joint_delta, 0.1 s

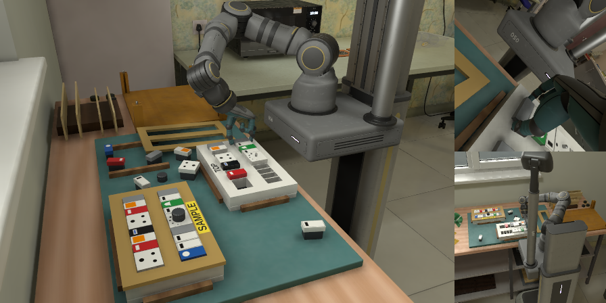R joints 46 70 79 112 -43 92 -123, 323 80 868, 1 1 -100, -100 0 -1, 28, tips 14 11 104, 12 65 105, 5 38 52. Torso joints 536. Base. Camera 681 949 1321, -30 -83 -46, -94 34 0

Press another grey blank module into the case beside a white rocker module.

R501496506498505505500507t500493500i500508500m500499504 B500500500
